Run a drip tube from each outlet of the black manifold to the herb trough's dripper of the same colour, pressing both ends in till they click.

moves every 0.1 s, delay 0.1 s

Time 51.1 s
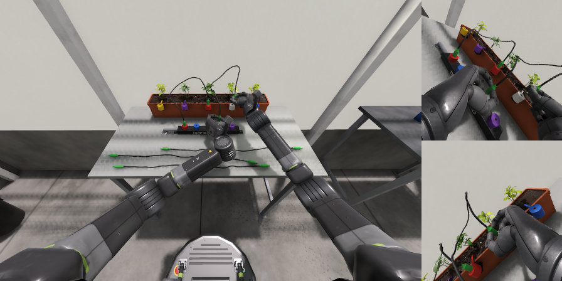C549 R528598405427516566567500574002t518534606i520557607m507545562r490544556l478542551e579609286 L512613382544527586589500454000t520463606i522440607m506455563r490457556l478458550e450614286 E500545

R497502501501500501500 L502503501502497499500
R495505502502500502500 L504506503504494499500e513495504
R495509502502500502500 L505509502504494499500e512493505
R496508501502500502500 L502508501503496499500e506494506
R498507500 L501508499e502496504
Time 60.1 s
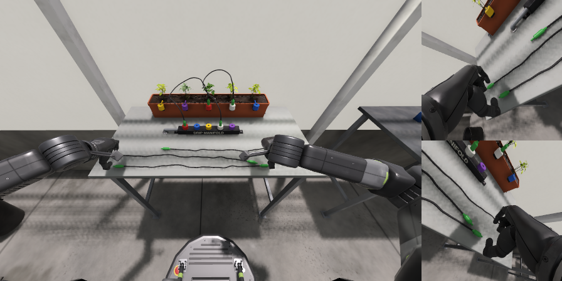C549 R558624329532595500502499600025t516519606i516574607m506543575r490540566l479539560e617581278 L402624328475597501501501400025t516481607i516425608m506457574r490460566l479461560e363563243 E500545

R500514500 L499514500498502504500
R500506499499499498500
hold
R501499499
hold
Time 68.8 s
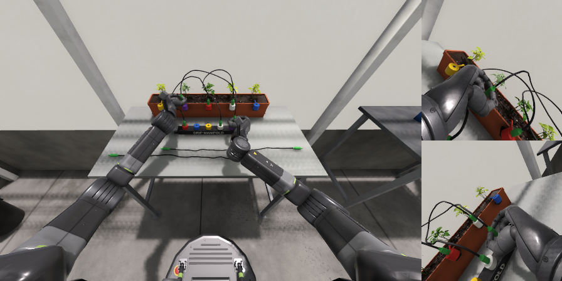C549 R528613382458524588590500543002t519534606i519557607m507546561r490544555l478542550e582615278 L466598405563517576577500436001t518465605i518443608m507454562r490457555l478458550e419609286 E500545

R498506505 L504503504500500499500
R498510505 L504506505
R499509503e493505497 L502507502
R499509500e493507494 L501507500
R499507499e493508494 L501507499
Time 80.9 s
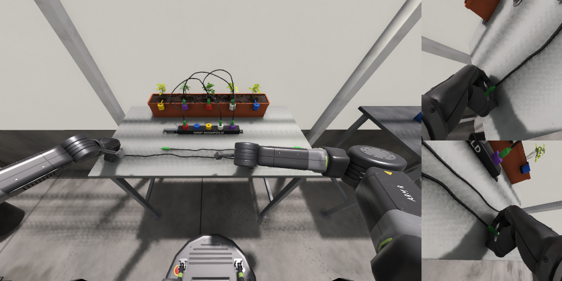C549 R546636333535593491525499597000t518536604i519558607m506543571r490540563l479539557e600581294 L390636343472596501499500400000t519464604i519443607m506457570r490460562l479461556e366571251 E500545

Rt505529479m500500497r500500497l501501498 Lm500500497r500500497l501500498
Rm500500497r500500497l501501498 Lt504472479i508532472m500500497r500500497l500500498
R501495499501500501500i508469474m500500497r500500497l500500498 L501494500500499499500
R501486499503502503500m500500497l500500498e504492500 L501485500501499497500m500500497r500499497l500500498
R500471501505504505500t505526481i508470475m500500497r500501497l500500498 L501471501503497494500t503474481i508531473m500500497l500499498
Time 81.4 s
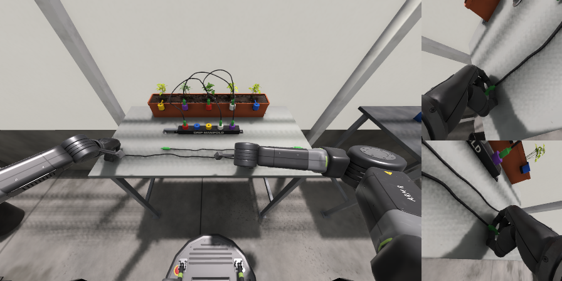C549 R546635333534594492525499597000t518537604i518559607m506543567r490540559l479540554e601580294 L390636343473596500499500400000t518463604i519442607m506457566r490460559l479460553e366570250 E500545

R499457502508506508500t504523485i507472479m500500497l500501498 L502458502505496490500t503477485i507529477m500500497r500499498l500499498
R497448504510507510500t503519488i506475482m500500497r500501497l500501498 L504450503506495488500t502481488i506526481m500500497r500499497l500499498
R495443506511508511500t502516491i505478486m500500497l500501498e503474505 L506445505506495486500t501484491i505523484m500499497l500499498
R492442508512508511500t502512494i504482489m500501498r499501498l500501498e501461509 L508443506506494486500t501488494i504520488r499499499
R491442510512508511500i504483489m500502499e499451510 L509444508507494486500i504519488m500498500r499498500l500499500
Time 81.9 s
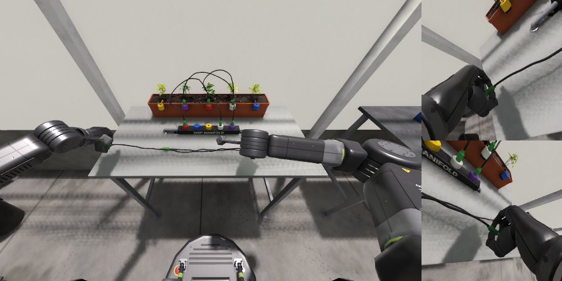C549 R544614336520598503536489593000t517536605i518558608m506543562r490541556l478541551e603569295 L392615345490599507507508401000t518465605i519443608m506456561r490458555l478459550e364563246 E500545

R490444511512508511500e497448508 L510445508507494486500
R489443512512509511500m500501501r500502500e496445506 L511445509507494485500
R488445514512509511500e492447504 L512445511507494485500
R487446517512509512500e490459503 L513446514507493485500
R485451521513509512500e487475505 L514450518507493484500
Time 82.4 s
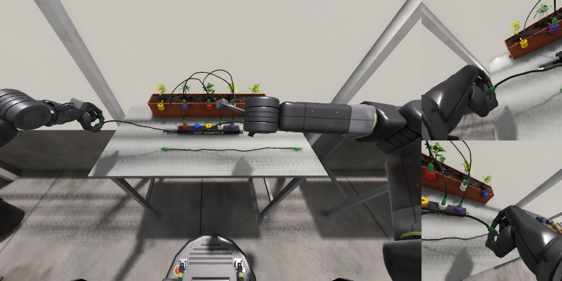C549 R538587343504597522552479583002t518535606i518557608m506545562r490543555l478542550e600545298 L398589350513597519520516403002t517466606i519444608m506454562r490457555l478458550e364561247 E500545

R485455525513509512500e484486507 L515454521507493484500
R484462530514509512500e484491508 L516460525508493483500
R483467534514509513500e482494509 L517464529508493483500
R482474537514509513500t501516492i504482487r500500501l500500501e477497511 L518472534508493483500
R481481541514510513500t502519489i505479484e474503513 L519478538508493484500
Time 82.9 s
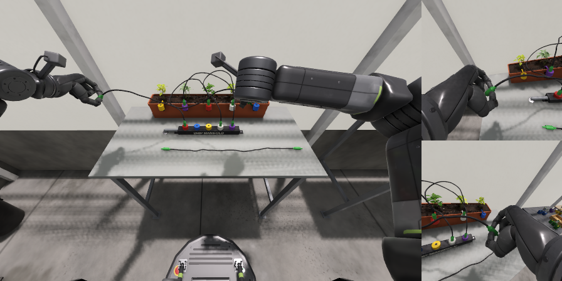C549 R529568357490590543568475569002t518535606i518557608m506546562r490543555l478542550e592541302 L406569362536588533536519409002t517466606i519444608m506454562r490457555l478458550e368564260 E500545

R480486543514510512500t503522486i506477481e473505513 L519483541509493484500
R479494542514509512500t504525484i506474478e471508513 L519489542509493484500t502484492i505520486m500500501r500500501e517510531
R479500538515509513500t504528481i507473475e471511512 L521495541508493483500t502481489i505522483e518512529
R478507533515509513500t505530478i508471472 L521499539508492483500t503477486i506525479e519514527
R479514525514509513500 L521503535508492483500t504474483i507527476e519517523
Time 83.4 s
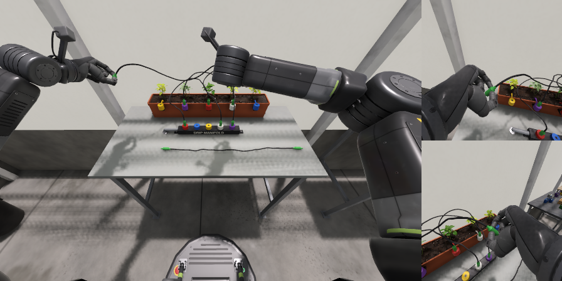C549 R517564379481573566584477549000t516536605i519558608m506546562r490543556l478542551e579545308 L416563385554568549553518417001t517466606i519444608m506454563r490457556l478458550e376569274 E500545

R478522517514509512500t506528479i508470471 L522508532509493484500t504472481i507528473
R477530509514510513500t506526481i508470472 L522513528509493484500t505470478i508530469
R476539500514510513500t505523485i507472476m500500499r500501498l500501499 L523519524509493483500
R477546494514509513500t504519489i506475481m500501498l500501498 L523524519508492483500t505471479
R479552491514509512500t503515492i505478484e471558498 L523530516508492483500t504475483i507530473m500500499r500500499
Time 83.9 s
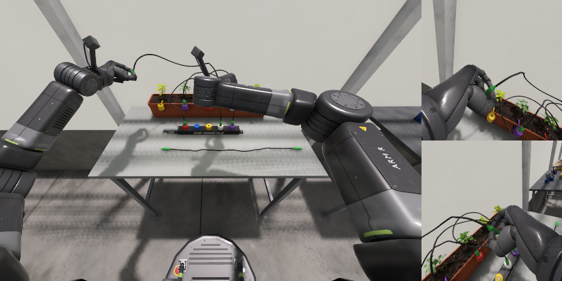C549 R507577385480554581593486533000t516537605i518558607m506546562r490544555l478542550e565559311 L426569398563547562565512425000t517463605i519442607m506454563r490457556l478458550e386581281 E500545

R481555491513508511500t503511495i504481488m500500499e471569491 L522538514508493484500t503479488i506528478m500500498r500499498l500499499
R485558492511508510500i504482488m500499501l501500501e471573484 L520546512508493484500t503483491i506525481m500499497
R489554494510507509500r499500501e474564479 L515547509507494487500t502487494i505522485m500500499
R493549496508505507500t503516492i504482486l501499501e477554477 L511546505505495490500t502487494
R496538498506504505500m500500501e482541479 L506536503504497493500t502485493i505520486m500501501l500501501
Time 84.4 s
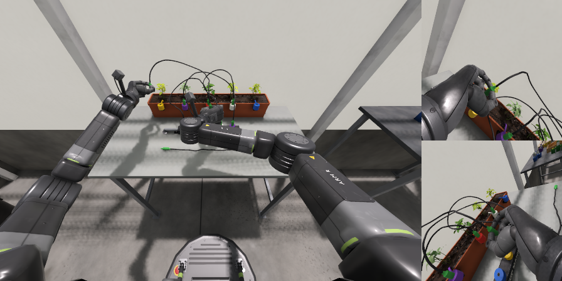C549 R499602382483535592598497519002t517534606i519557608m506545561r490544555l478543550e553590303 L435588404564523573575503434002t517466606i519444608m506454560r490456554l478457549e400602280 E500545

R499529499504502503500t503514493i504483488e486530483 L504528501502498495500t502486493i504518487m500500501r500500501
R500519499503502502500l500500501e491520488 L502517500m500500501l501501501
R501508499r500499500 L501507500501499499500m500500501
hold
hold
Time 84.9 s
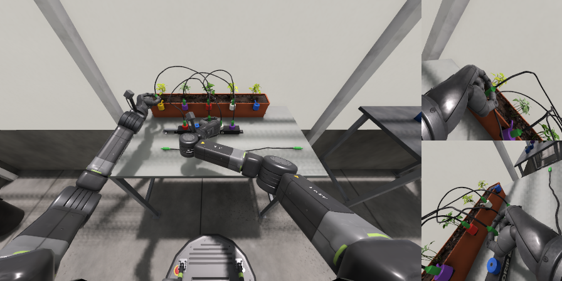C549 R498613382486529595599500515002t517534606i519557608m506545562r490543556l478542551e549599298 L436598405563517576577500436002t517466606i519444608m506455562r490456555l478458550e406608279 E500545

hold
hold
hold
R501498499
hold
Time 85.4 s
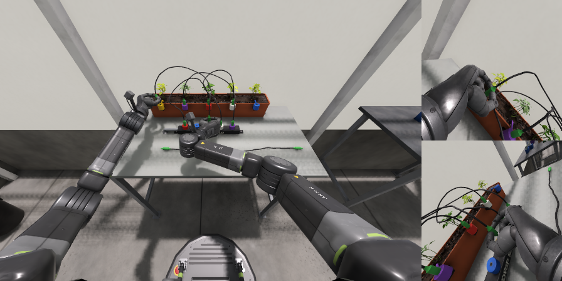C549 R498613382485529595599500515002t518534606i519557608m506545562r490543556l478542551e549599299 L436598405563517576577500436002t517466606i519444608m506455562r490456555l478458550e406608279 E500545

hold
R500501503501499500500 L503500500498500500500
R500505506502499500500e494506495 L505502502497500500500
R500509506e492510492 L505505502
R500511502e492511491 L503506501499500500500
R501509500501500501500e495508493 L501507499
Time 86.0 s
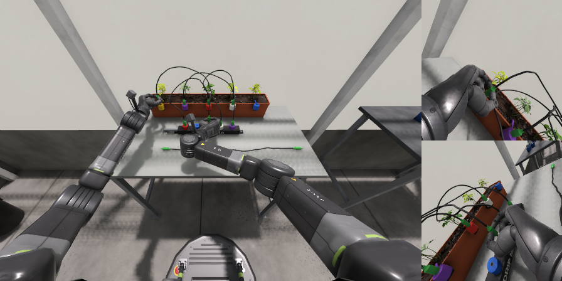C549 R498617384485528595599500516002t518534606i519557608m506545562r490543556l478542551e547601296 L437601406563519575577498436002t517466606i519444608m506455562r490456555l478458550e406608280 E500545

R501507499e496507494 L501506499
R501506498e496506495 L502507499
R500506498e496506496 L502507500
R500506498t501514494i504483487e496506495 L501507500
R500507498t501516493i504482486e496506495 L501510499t503483491i505521483r500501500
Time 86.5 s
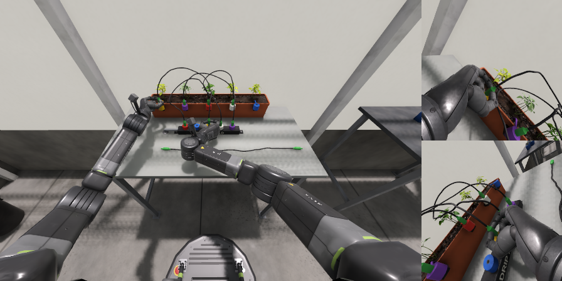C549 R498619384484526595599500516002t518534606i519557608m506545562r490543556l478542551e545605294 L437604407563518575577499436002t518466606i519444608m506455562r490456556l478458550e408609280 E500545

R500508498t501519490i505479483e496505495 L501511499t503479489i506524480
R500509498t502523487i506477480e497504496 L501512500t503476486i506526477
R500508499t502525484i506475476e498504497 L502511500t503473483i507527473
Rt503528481i507473473 Lt504471480i508529470
Rt504530479i508471470 Lt504470479i508530468
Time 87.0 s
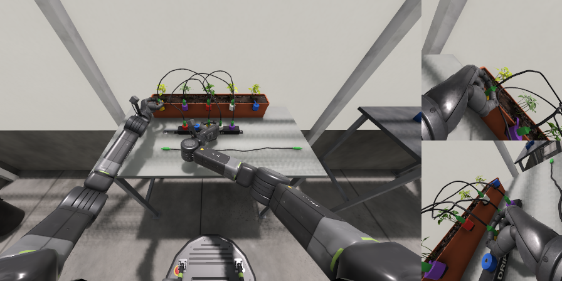C549 R497620385484526595599500516001t519535605i519557607m506545562r490543556l478542551e544606294 L437605408563518575577499436001t518465605i519443607m506455562r490457556l478458550e408609281 E500545

L501509499t504471481
Lt504473482
Rt503527481i508469470
R502504499t501515492i504480488 L500506499t501486492i504521487
R502501499t500499500i500499500 L501502499t499500500i500501500
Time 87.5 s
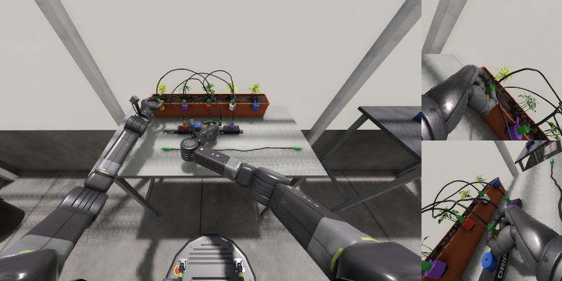C549 R497620385484526595599500516000t519537605i519559607m506545562r490543556l478542551e544606294 L437605407563518575577499436000t519464605i519442607m506455562r490457556l478458550e408609280 E500545

R502499499t500499500i500501500e502497503 L501499499t500501500i500499500
Rt500499500i500502500 L502498499t500501500
R501495500t500499500i500502500 L502495500t500501500i500499499
R502490500t500498500e502494505 L502491500t500502499i500499499
R502486500e503491507 L502487500t500502500
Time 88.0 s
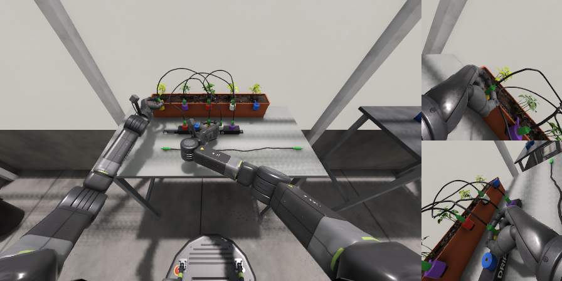C549 R498619384484527595599500516005t519534606i518562608m506545562r490543556l478542551e545605294 L437604407563519575577498436005t519466605i519438607m506455562r490457556l478458550e408609280 E500545

R502487500e503490508 L501487500t499501500
R501491500t500500499e501493505 L501491499m500500501r500500501
Rm500499503r500499502l500499501e500496503 Lt499501501i499499501m500501505r500501502l500501503
Rt499499501i500501500m500498507r501497503l501497503 Lm500502507r500502506l501503504
Rm500498507r500498506l501499504 Lm500502507r500501504l501502506
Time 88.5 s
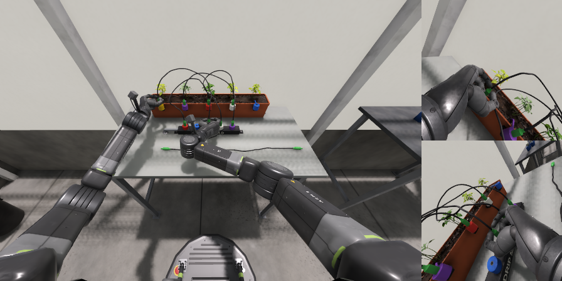C549 R498616384484527595599500516005t519533605i518562608m506544565r490541558l478540552e546602296 L437601407563519575577498436006t518468606i518438607m506456567r490458558l478460553e407608281 E500545

Rt499498501m500499507r500499504l501499503 Lm500500506r500503504l500501503
Rt499503500i500497500m500500506r500500507l501499506 Lt499498500i500503500m500500505r500501506l500500505
Rt499505500i500495500 L500499500t499495500i500505500
Ri500495500 Li501505500
Ri500495500 Lt500497501i500505500
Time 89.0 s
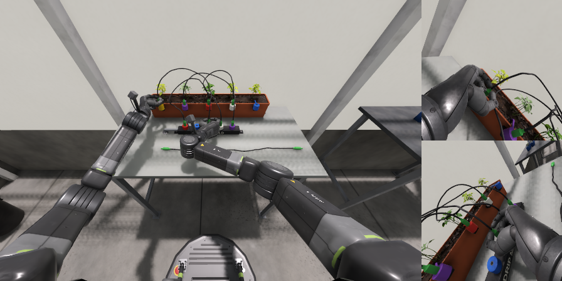C549 R498616384484527595599500516000t517536606i518558608m506543574r490540566l479539559e546602296 L437601407563519575577498436000t517464606i518442608m506457574r490460566l478461560e407608281 E500545

Ri500495500 Li500505500
R501500499t500496500i501495500 L502499500t500501500i500505500
R501501500t501503498i501495497r500500499 L502500500t501496497i501506497r500500499
R501504501t502514492i503487491m500500497r500500497l500501498 L503505501t503483489i504517488m500500498r500500497l501500498
R501507501t502518490i503486489l501500497e495505496 L502510501t504473480i506524479m500500497
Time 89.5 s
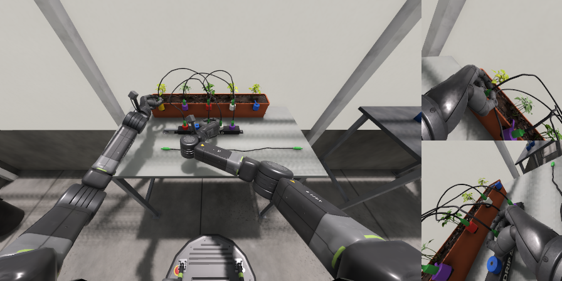C549 R498616385484527595599500516000t518537605i519553607m506543573r490540565l479539559e546602296 L438601408563519575577498436000t518463605i519447607m507457573r490460565l479461559e408608281 E500545

R501510501t502518490i504484489m500500497r500500497l501500497e495508494 L501514501t505470476i507527475m500500497r500500497l501500497
R501514501t502520488i504482487m500500497r500500497l501500497e494510493 L500519500t505470476i507527475m500500497r500500497
R502517502t503522486i505480485m500500497r500500497e495509493 L499523501i507526478m500500497r500500497l501500497
R502519502t503525483i505478483m500500497r500500497l500500498e496509492 L499527503t504472479i506526479m500500497r500500497
R503520503t503527480i506476480m500500497r500500497l500500498e497508493 L498528504m500500497r500500497l500500498
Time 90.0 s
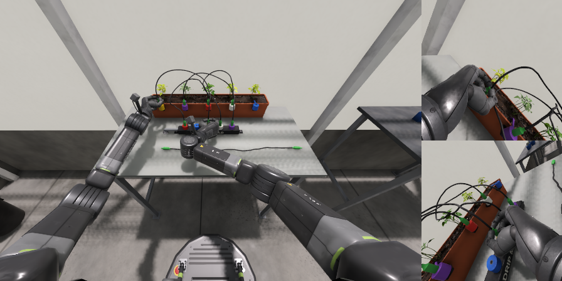C548 R497618387484525595599501516000t520539603i520552605m507543568r490540560l479539554e543605296 L438603410564517575576500435000t520458604i520450605m507456566r491460560l480461555e409609284 E500545

R503520504t504529478i507474478m500500497l500500498e498508494 L497529504m500500497l500500498
Ri506476480m500500497r500501497l500501498 L497522504t504470472i508527472m500499498r500499497l500499498
Ri506476480m500500497 Ll500499498
Rt502527478m500501498l500501499 Li508528471
Lt499490493i502510494m500500502r499498500l500499500
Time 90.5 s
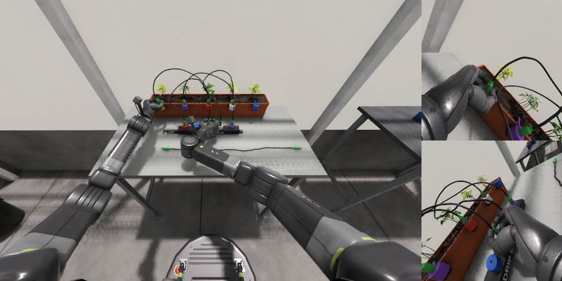C549 R497619387484526595599501517000t521541603i520550604m507544563r490541557l479540552e542605295 L438607410563519575576500436000t520457606i519450607m507455562r491459557l479460552e410609283 E500545

Rt502528477i506475478m500501499r499501499l500501499 Lm500501504r499499502l500499502
Lt499490493i502509494m500501505r500500503l500500502
Lt501482487i504515488
Lt501478483i504519484
Lr500499500
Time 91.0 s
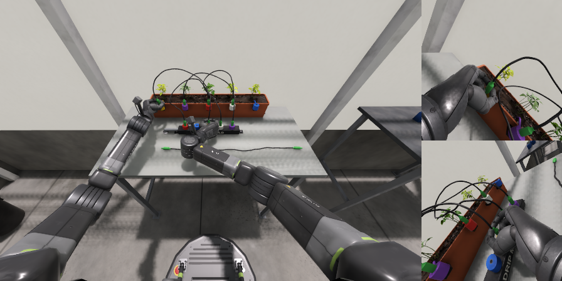C549 R497619387484526595599500517000t521541603i520551605m507545563r490542556l478541551e543605295 L438607410563519575577499436000t520459607i519450608m507456564r490459560l478460554e410609283 E500545

R504511499 L500508501t501480485i504516486m499500502r499500500
R502503499e503496503 L502502500t499492493i501505494r500500502l500500502
R501499499e504494506 L502499500t498505500i499492499m499501508r500499504l500501504
L502499500t497510500i498487500m500501506r500500504l500500503
Rt503528473i507472473r500501500l500501500 L501496499t498510500m500500506l500500502
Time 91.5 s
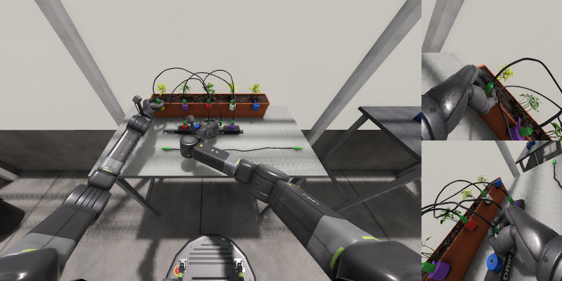C549 R497618386485527595599500516000t521544605i520551606m507545563r490542556l478541551e544603295 L438606409563520575577499436000t519464607i519443607m506457567r490458563l478460557e410609281 E500545

L501490496t498508499i499494501m500500505l500500502
Rt504528473 L500485496t499503500m500500505r500501501
Rt502523479i506476480 L498483495m500499505r500501501
Rm500500501 L499487496t500499500m500499503r500501501l501501501
Rl501499501 L500493497r500500501
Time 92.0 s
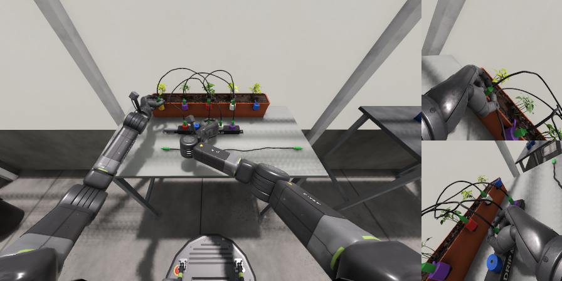C549 R497618386485527595599500516000t520543605i519551607m507545563r490543556l478542551e544603295 L437601407563519575577498436008t517470606i518437608m506456575r490460565l478461559e408608281 E500545

Rt503525477i507475478r500500501 Lr500500501
Rt503526476i507475477
Ri507474477
Lt500498500i500503500
Rr500500499 L500498499t500495500i500505500
Ri507475477
Li500505500
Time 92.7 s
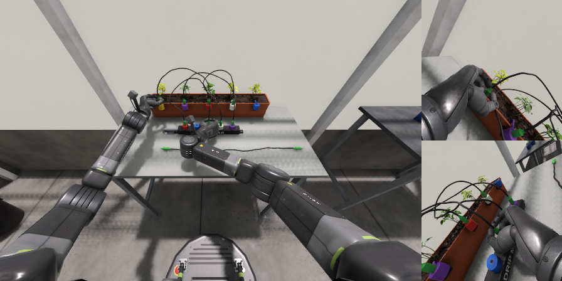C549 R497618386485527595599500516000t520543605i519551607m507545563r490542557l478541552e544603295 L437600407563519575577498436003t517466606i518440608m506456575r490460566l479461560e407608281 E500545

Ri507474477 Li500505500
L502499500t500499500i500505500
L503500500t500498500i500501500
L503504500t501496497i501506496m500500499l500500499
Ri507475477 L502510500t502486491i503515490m500500497r500500497l500500498e501501500
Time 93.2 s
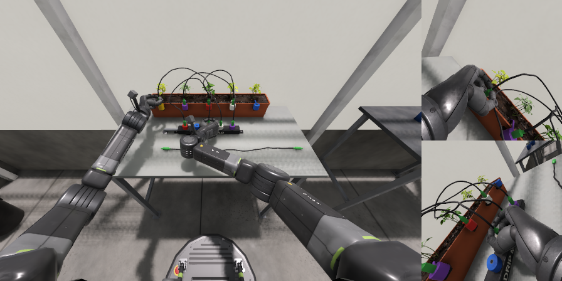C549 R497618386485527595599500516000t520544605i519551607m507545563r490542557l478541552e544603295 L438601407563519575577498436000t517464606i519444608m506456575r490460566l479461560e408608281 E500545

L501515500t503481487i505520486l501500497e502502499
L500519500t502478486i505521485m500500497r500500497e504503499
Rt504528472i508471472r500501500 L500523501t502476483i505522482m500500497r500500497l501499497e506506498
R501500499l500501499 L499526501t503474481i506524480m500500497r500500497e507507498
Rm500500499r500501499 L499528501t503472478i507526476m500500497r500500497l500500498
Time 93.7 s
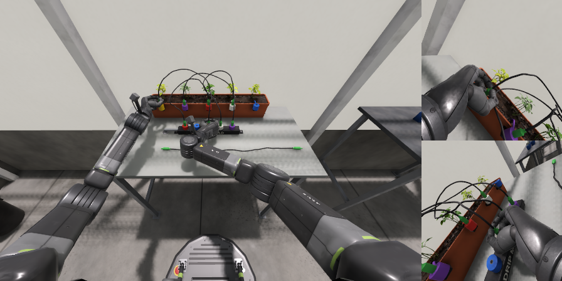C549 R497618387484527595599500516000t520544605i519551607m507545563r490543557l478541552e543603296 L438602409564517575576500435000t520462604i519447606m507456570r490460562l479461556e409608283 E500545

L499528501t502471477i507527475m500500497r500500497l500500498
L500528500t502472478m500500497l500500498
Lt502473480m500500497r500499498l500499498
Lt500474477i507526475m500499499r500499498l500499498
Lt497476479i507524475
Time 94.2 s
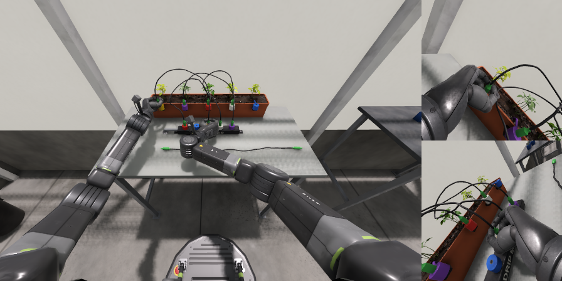C549 R497618386484527595599500516000t521544605i519551607m507545563r490543556l478542551e543603295 L438607410563519575576500435000t528451601i520455604m507455562r490459558l479460553e410609282 E500545

Rt504528472 Lt496478480r499499499l500499499
Lt489509506i499492503m500502503r499499500l500499501
Lt488509506m500503507r500500504l501501503
Lm500503509r500501506l501502505
Lm499501509r500501506l501502505
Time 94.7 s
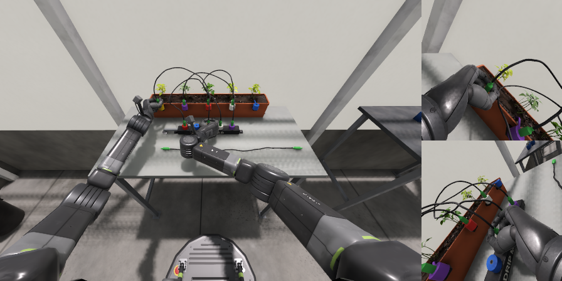C549 R497618386485527595599500516000t520544606i519551607m507545563r490543556l478542551e543603295 L437607409563520575577500436000t528449602i520453607m507457565r490459560l479460555e409609282 E500545

Lm499500508r500501504l500501504
Lm499499508r500500503
L504504501l500500502
hold
Lt491502501i500500499m500500505r500500501
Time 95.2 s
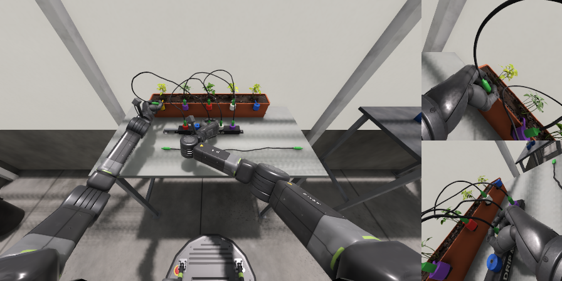C549 R497618386485527595599500516000t520544606i519551607m507545563r490543556l478542551e544603295 L437609409563519575577499436000t527453605i520450607m506457569r490459565l479461559e410610281 E500545

Lt492497498i501505497m500500504r500500499l500500499
Lt493494496i502509494m500500502r500500498l500499498
Lt492496497i501507495m500500501r500500497
Lt490505502i499499500m500500502r500500499
Lt498475474i508528469m501500500r500500497l501499498
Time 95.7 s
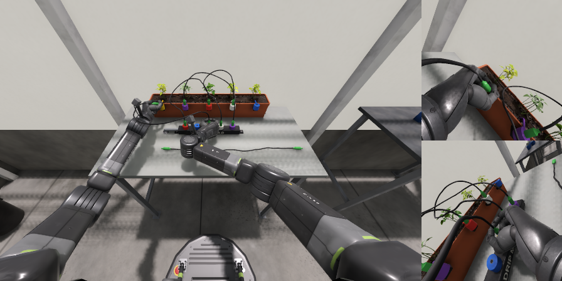C549 R497618386484527595599500516000t520544606i519551607m507545563r490543556l478542551e544603295 L437609409563519575577499436000t528451604i520450607m506456568r490459563l478460558e410610281 E500545

Lt492506502i499499500m500500501r500500499l501500499
L508498501t492510504i499495501m500500502
L509492501t492520510i498488502m500501504r500500502l500500501
L510490502t492523510i498485501m500501505r500501503l500501502
L509490502t492523508r500500502l500501503
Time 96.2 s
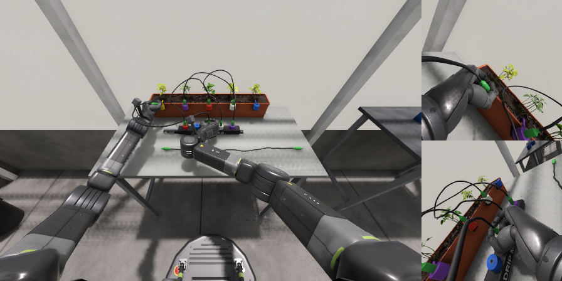C549 R498618386485527595599500516000t520544606i519551607m507545563r490543556l478542551e545603295 L437609409563520575577498436000t527449600i519447609m506456568r490460563l479460557e410609281 E500545

L508487499t493514504i499494499m500501506r500500502l500500502
L507483497t497504500m500501506l500500501
Rt502523479i506476480 L501484495m500500505r500500501
Rt504528472i508471472 L498483495m500499502
L498489496r500500501
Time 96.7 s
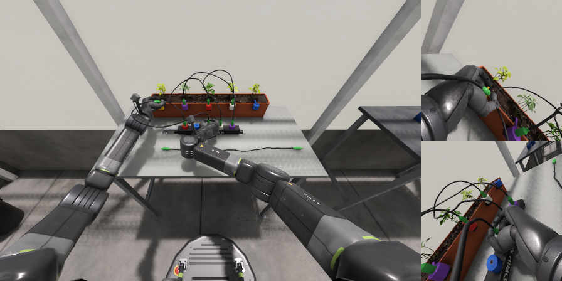C549 R497618386484527595599500516000t520544606i519551607m507545563r490543556l478542551e544603295 L438603408563519575577498436007t518469607i518437608m507457575r490460566l478461560e408608281 E500545

Lm500500499
Rt502523479i506476480
Rm500500501r500500501l500499501
Rt502523480
Rr500499501
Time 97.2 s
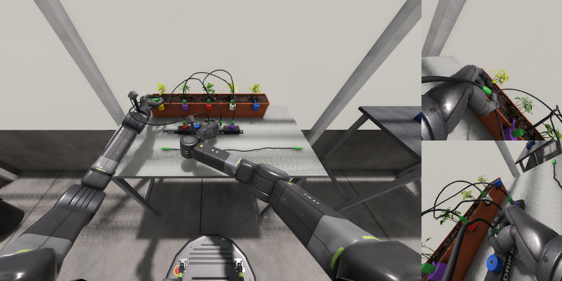C549 R497618386485527595599500516000t520544606i519551607m507545563r490543557l478541552e544603295 L437601407563519575577498436007t518469607i518437608m507457575r490460566l478461560e407608281 E500545

Rt502524478i506476479m500500501 Lt500495500i501505500
Rt502525477i506475478l501500500
Rt503526476i507474477 Li501505500
Lt499503500i500505500
Ri507475477 Lt499503499i500505500
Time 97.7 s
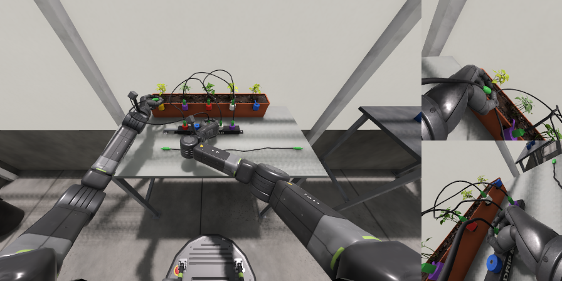C549 R497618386485527595599500516000t520544606i519551607m507545564r490542557l478541552e544603295 L437601407563519575577498436001t518466607i519443608m507457575r490460566l478461560e407608281 E500545

Rt503525477 Li501505499
Rt503526476 Li501505499
Ri507474477 Li501505499
Li500504499
Ri507475477 Lt501493497i501505497m500500499r500500499
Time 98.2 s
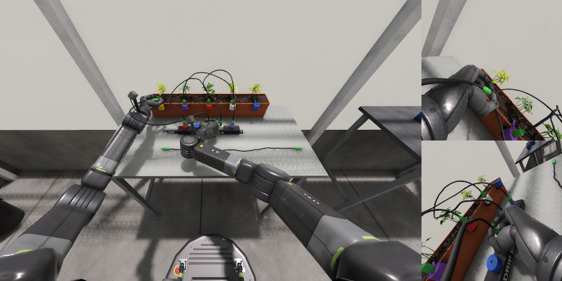C549 R497618386485527595599500516000t520544606i519551607m507545564r490542557l478541552e544603295 L437601407563519575577498436000t517468606i520451607m507457575r490460566l478461560e407608281 E500545

Rt503525477 Lt502481490i503514489m500500497r500500497l501500498
Rt503526476 Lt504471481i506522479
Ri507474477 Lt505468475i507524473m500500497r500500497l501500497
L502499500t505470475i507524473m500500497r500500497
Ri507475477 L502501500t505472478i507524475m500500497r500500497l501500497
